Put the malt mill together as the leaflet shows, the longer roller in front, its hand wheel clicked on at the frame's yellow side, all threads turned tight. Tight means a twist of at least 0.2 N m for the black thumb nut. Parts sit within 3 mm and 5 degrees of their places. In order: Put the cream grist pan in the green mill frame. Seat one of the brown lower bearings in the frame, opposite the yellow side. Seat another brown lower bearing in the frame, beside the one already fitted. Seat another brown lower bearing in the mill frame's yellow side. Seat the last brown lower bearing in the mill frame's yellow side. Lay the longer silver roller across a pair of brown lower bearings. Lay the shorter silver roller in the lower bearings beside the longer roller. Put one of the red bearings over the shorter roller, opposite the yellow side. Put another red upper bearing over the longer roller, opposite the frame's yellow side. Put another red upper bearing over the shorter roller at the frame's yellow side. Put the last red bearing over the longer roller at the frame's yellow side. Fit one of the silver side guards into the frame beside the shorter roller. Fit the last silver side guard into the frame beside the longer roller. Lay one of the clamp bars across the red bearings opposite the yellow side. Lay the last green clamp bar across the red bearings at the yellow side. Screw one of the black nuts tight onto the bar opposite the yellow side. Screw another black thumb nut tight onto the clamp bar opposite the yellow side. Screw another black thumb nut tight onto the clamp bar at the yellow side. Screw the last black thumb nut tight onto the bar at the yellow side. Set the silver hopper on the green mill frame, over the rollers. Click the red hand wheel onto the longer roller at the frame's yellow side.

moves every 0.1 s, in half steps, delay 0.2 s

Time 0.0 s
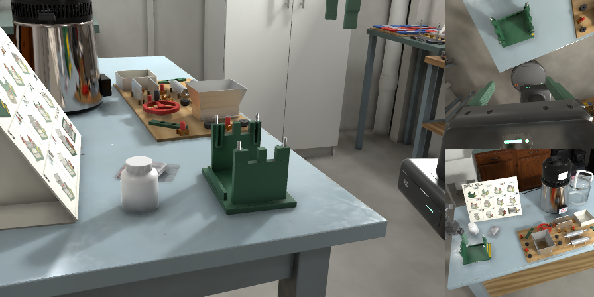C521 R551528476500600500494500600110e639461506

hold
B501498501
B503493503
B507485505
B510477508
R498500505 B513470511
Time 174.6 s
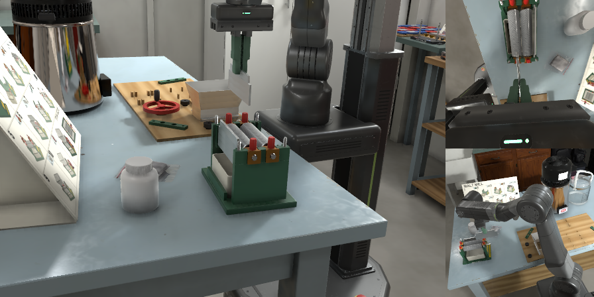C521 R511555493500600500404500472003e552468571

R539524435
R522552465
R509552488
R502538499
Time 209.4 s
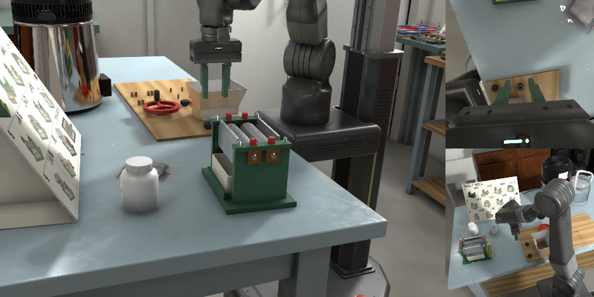C521 R497580539500600500406500466037e550464588

R491550544501450502500
R495542524501468502500
R498528508500482500500
R499512503500492500500
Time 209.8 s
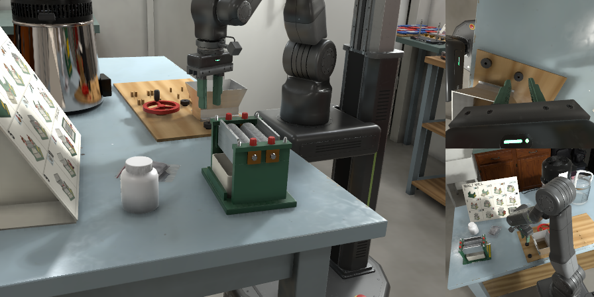C521 R494590552500600500431500427037e546464588

R501502502
hold
hold
hold
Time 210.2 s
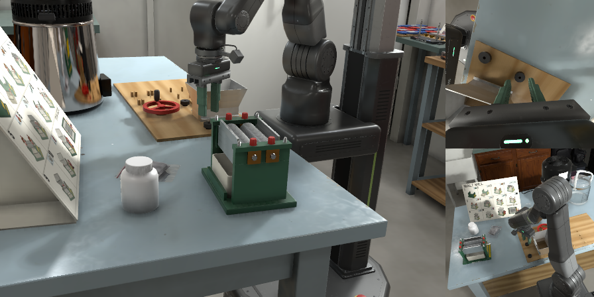C521 R494594553500600500438500422037e544465586

hold
hold
R502498499
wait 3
R501516502
R501532502
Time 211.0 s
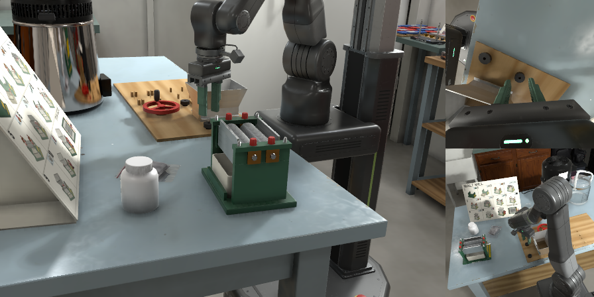C521 R494594553500600500438500422037e544465586

R501536502
R501530502
R500516500
R500504500500500500463
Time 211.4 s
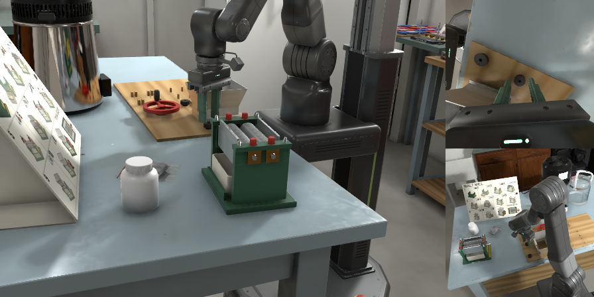C521 R494599553500600500438500422037e541467582

hold
R501500502
hold
hold
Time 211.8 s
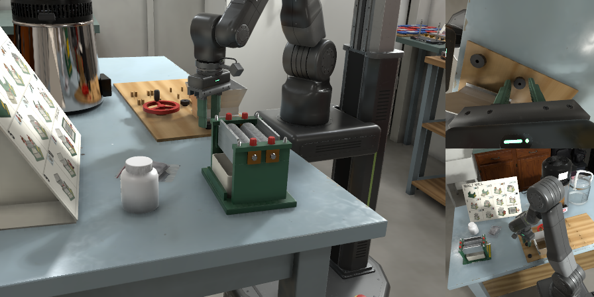C521 R494601553500600500438500422037e539467581

hold
R501496502
R501482502
R500464500500498500500
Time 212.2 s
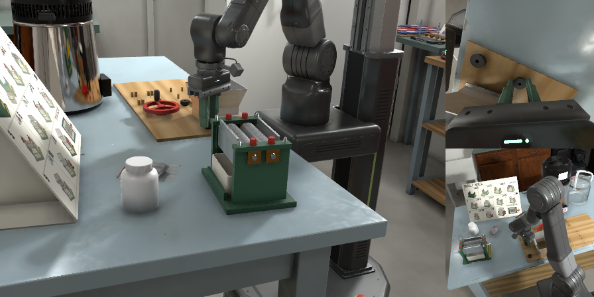C521 R494602553500600500438500422026e539467581

R502442492500490500500
R504428479500482500500
R508426457500472500500
R510432432500466500500
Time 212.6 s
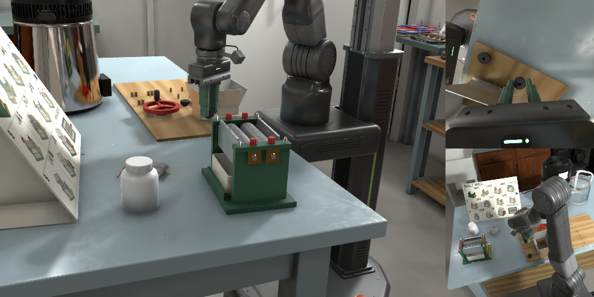C521 R494592551500600500442500419026e544465585

R513446413500460500500
R514460403500458500500
R515470400500456500500
R514472398499454498500
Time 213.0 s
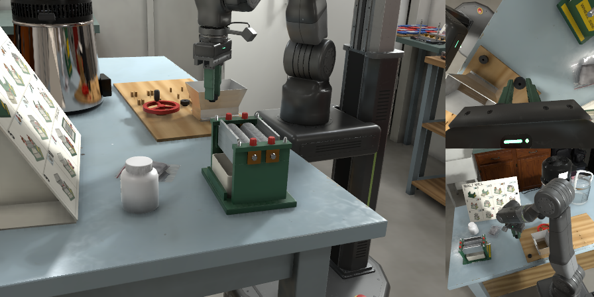C521 R496579535499600500466500406026e549464588

R514472398499454498500
R515474400497454499500
R515474400498452501500
R515472400500452500500
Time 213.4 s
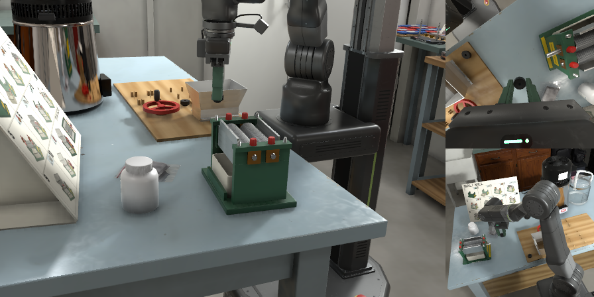C521 R499573513500600501499501400026e548467577

R517472399499452498500
R515472400497452499500
R513472401498454501500
R516472402500456500500
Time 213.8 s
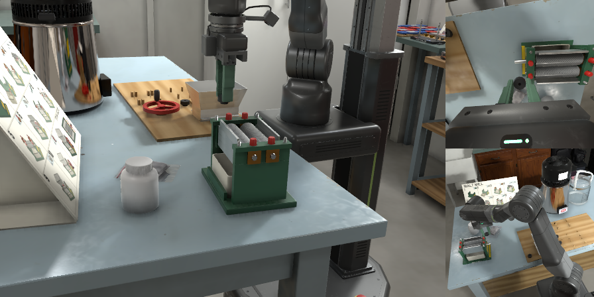C521 R503567490500600500535500406026e547472565

R515474400499458498500
R515476400497460499500
R515480400498462501500
R515488404498466501500
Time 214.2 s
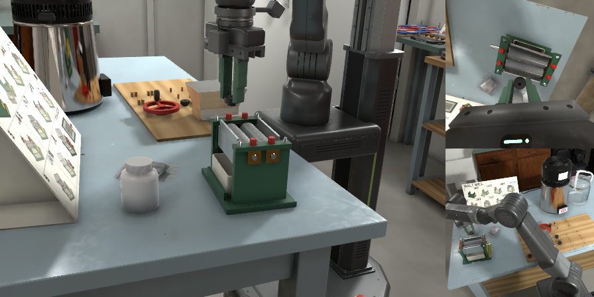C521 R506561468500600500564500423026e546480551

R511520434499478498500
R506550469499488498500
R501550493
R501534502
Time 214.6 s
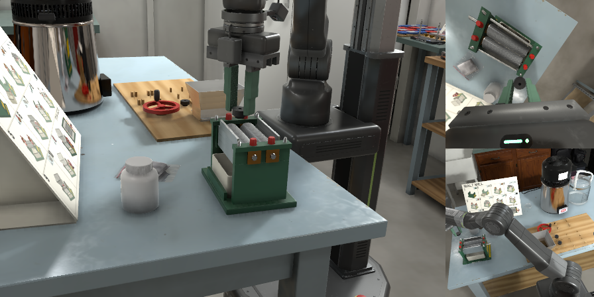C521 R508565450500600500579500439026e546493534

R502516503
hold
hold
hold
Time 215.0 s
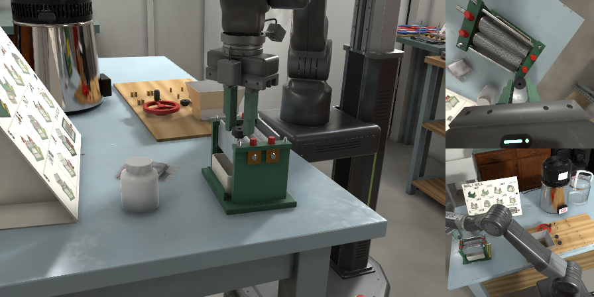C521 R508570450500600500580500439026e545494534

hold
R500498504
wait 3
R501500502
R501504502499500503500
R499506503
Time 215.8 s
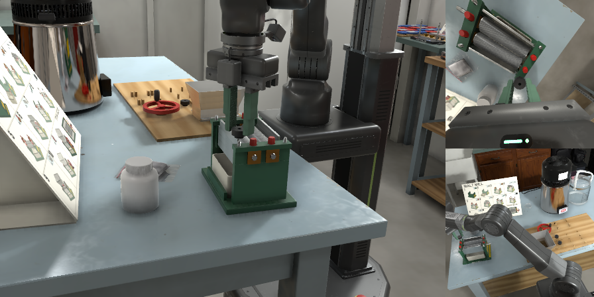C521 R508570450500600500579500439026e545494534

R502504503
R502502503
R501500502
R501500502
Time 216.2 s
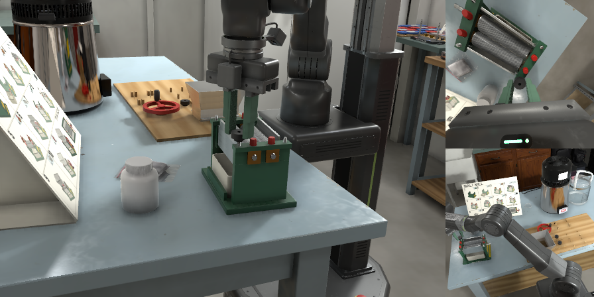C521 R508571450499600500579500439026e546494534

R503500505
hold
R499498503
hold
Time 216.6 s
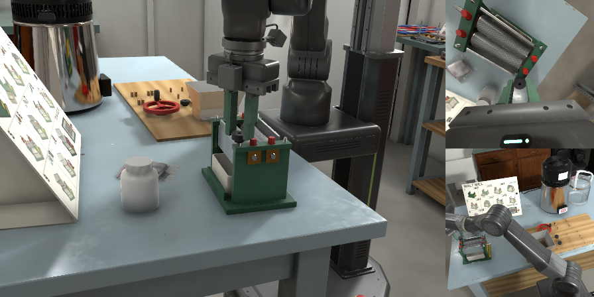C521 R508572450499600500579500439026e546494534

R503498501
hold
R501498506
R498500505
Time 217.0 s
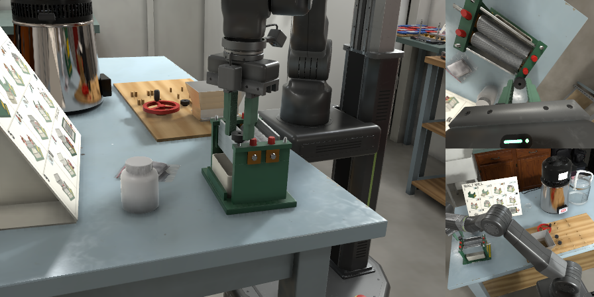C521 R508572450499600500579500439026e546494534

R499504503
R501506502
hold
hold
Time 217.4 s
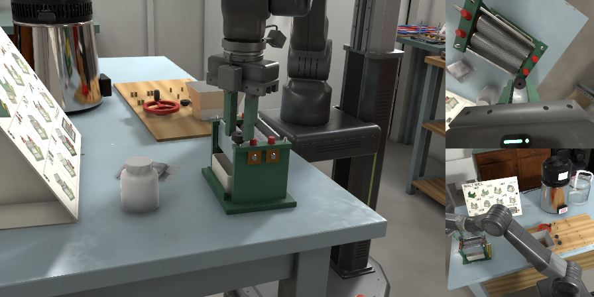C521 R508572450499600500579500439026e546494534

R501498502500548500500
R501498502500598500500
R501498502500614500500
R501498502500614500500
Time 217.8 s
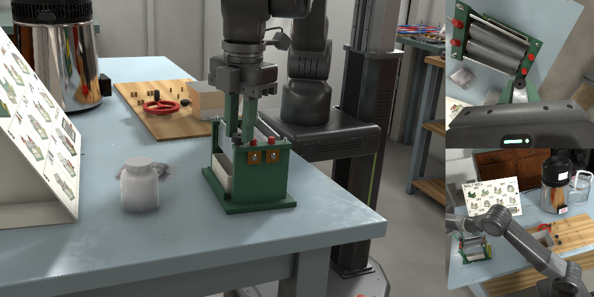C521 R508573450499600500562500422026e546494533

R501498502500614500500
R502498503498616501500
R502498503498616501500
R502498503500616500500
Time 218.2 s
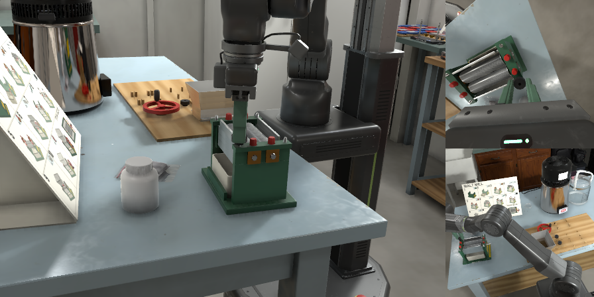C521 R508573450500600500481500402026e546494533

R500498504500616500500
R500498504498614501500
R502498503498614501500
R502498503500616500500
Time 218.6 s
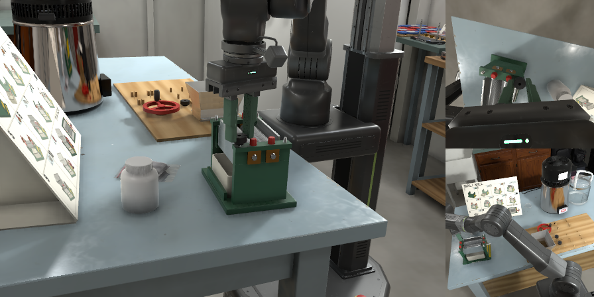C521 R508573450500600501413500451026e545494533

R502498503500616500500
R502498503500616500500
R502498503500616500500
R502498503500614500500
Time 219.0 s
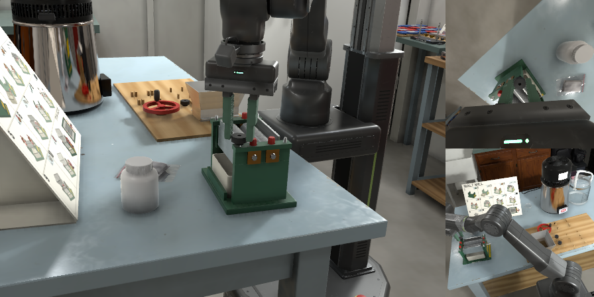C521 R508573450500600500406500535026e545494533

R502498503500614500500
R502498503500616500500
R502498503500616500500
R502498503500616500500
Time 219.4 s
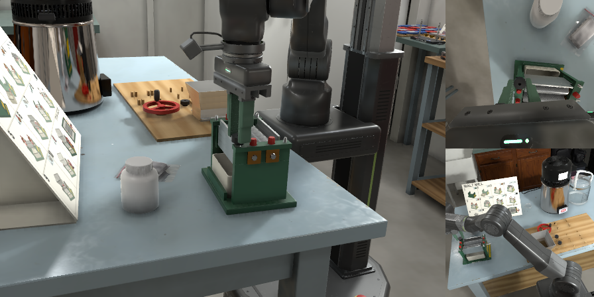C521 R508573450500600500466500594026e545494533

R502498503500614500500
R502498503500614500500
R502498503500616500500
R502498503500616500510
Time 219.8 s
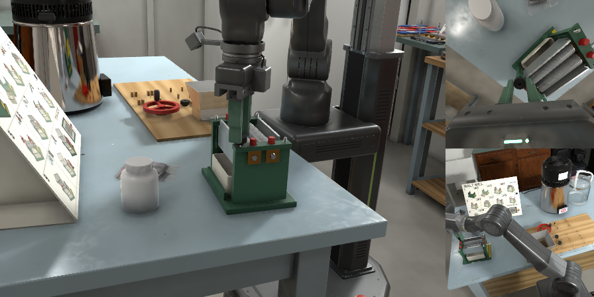C521 R508573450500600500549500587026e545494533

R501498502500616500508
R501498502500608500500
R501498502500568500500
hold
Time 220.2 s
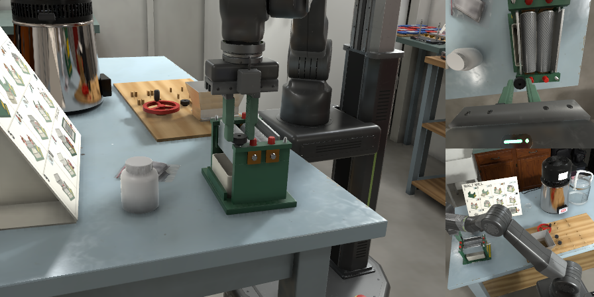C521 R508573450500600500598500519034e545494533

hold
hold
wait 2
R502496503498450501500
R502496503498402501500
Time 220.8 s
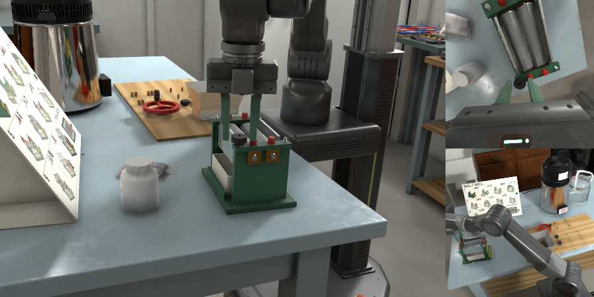C521 R508573450500600500600500500034e545494533

R502498503500384500500
R501498502501382502500
R501498502500380500500
R501498502500380500500
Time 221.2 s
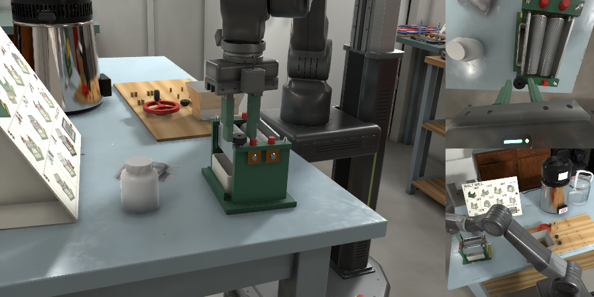C521 R508573450500600499584500554034e545494534

R499498503500382500500
R502498503500382500500
R502498503500382500500
R501498502500380500500
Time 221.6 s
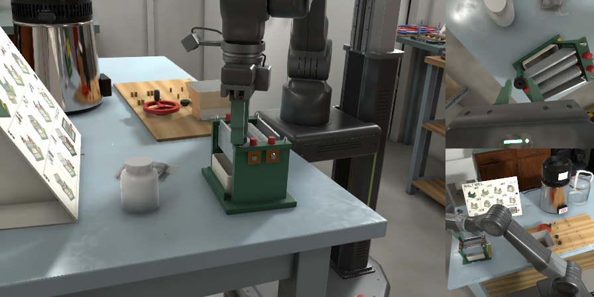C521 R508573450500600500510500599034e545494533

R501498502500380500500
R499498503501382502500
R500498504501382502500
R502498503500382500500
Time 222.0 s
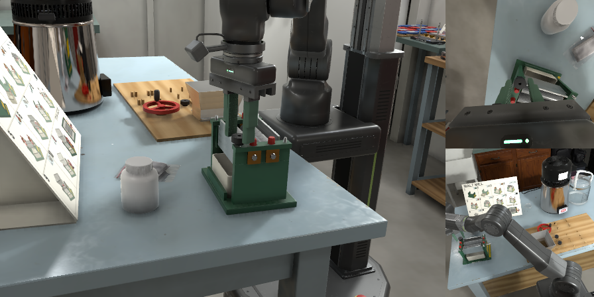C521 R508573450500600500428500570034e545494533

R501498502500382500500
R501496502500380500500
R501498502500380500500
R502498503500382500500
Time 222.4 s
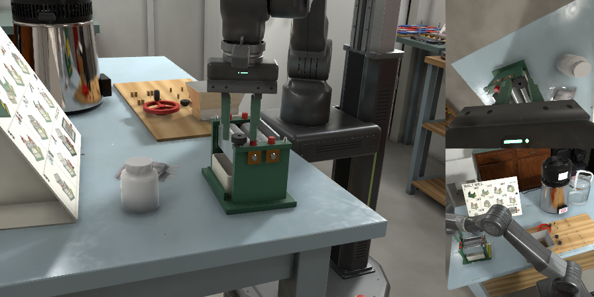C521 R508573450500600500401500489034e545494533

R502498503500382500500
R501496502500380500500
R501498502500380500500
R499498503500382500500
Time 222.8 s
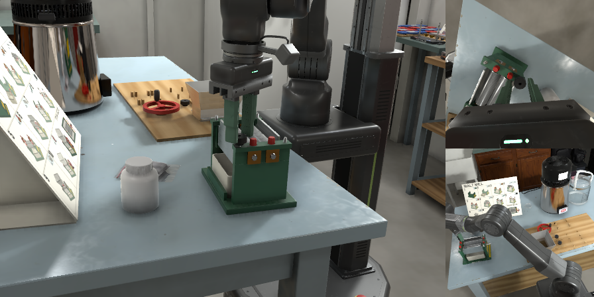C521 R508573450500600500447500415034e545494533

R499498503498382501500
R501498502498382501484
R502498503500382500500
R502498503500398500500
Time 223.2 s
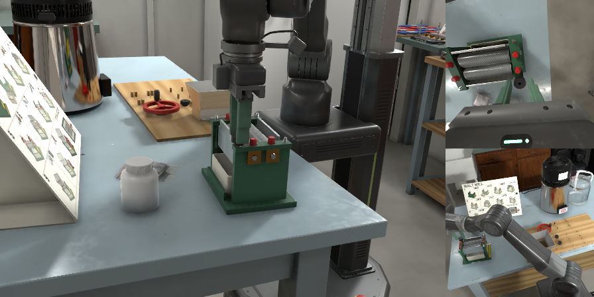C521 R508573450500600500533500406034e545494533

R501498502500480500500
R501498502500568500500
R501498502498610501500
R501498502498620501500
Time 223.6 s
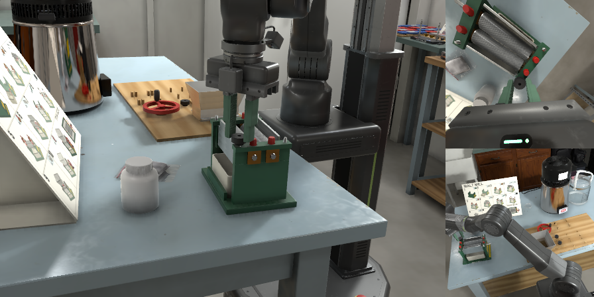C521 R508573450500600500579500439026e545494533

R501498502500620500500
R499498503500620500490
R499498503500618500500
R500498504500618500500
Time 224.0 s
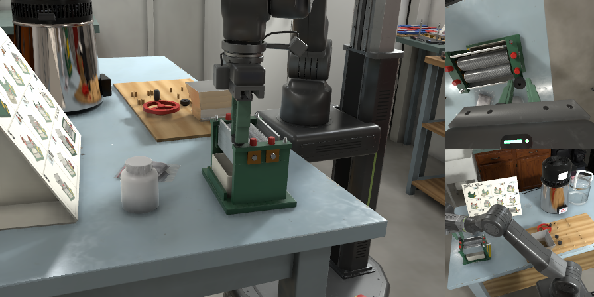C521 R508573450500600500506500400025e546494533

R500498504500620500500
R502498503500620500500
R502498503500618500500
R502498503500618500500
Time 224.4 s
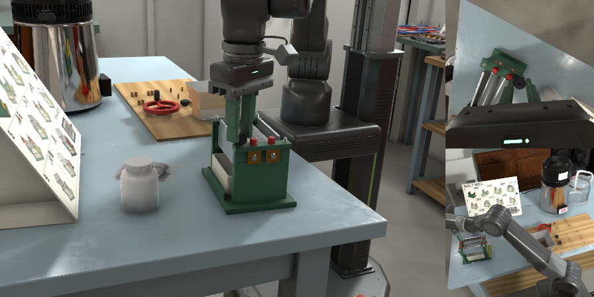C521 R508573450500600500426500433025e545494533

R502498503500620500500
R502498503500620500500
R502498503500618500500
R502498503500618500500
